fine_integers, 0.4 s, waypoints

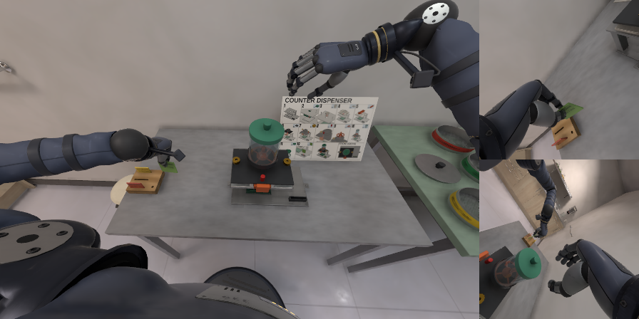R 555 -14 438, 20 45 -87, -44 83 34, 44, tips 15 17 124, 21 76 126, 3 76 126, -13 77 122, -27 79 110. L 403 380 193, -4 20 -98, -98 -20 0, 0, tips 15 -39 125, 16 -54 126, 6 -45 63, -10 -42 57, -22 -41 51. Base. Head 17 50. Camera 123 23 657, 61 19 -77, 29 -96 0
55462,-1356,43767,-5720,27226,5989,4425,1509,1694,12439,2121,7623,12573,331,7613,12582,-1253,7658,12175,-2717,7903,10965,40254,37970,19341,-23223,19029,2393,0,1501,-3927,12450,1624,-5351,12602,639,-4480,6302,-1036,-4175,5659,-2169,-4100,5112,0,0,0,2954,8792

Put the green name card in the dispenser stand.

55444,-1295,43694,-5759,27204,6004,4429,1475,1758,12440,2119,7612,12574,338,7559,12580,-1246,7625,12168,-2710,7922,10963,40521,27786,21482,-22843,19444,2310,52,1609,-4971,12081,1797,-4303,12231,639,-4488,6300,-966,-4125,5691,-2163,-4196,5118,-10,0,-8,2893,8786
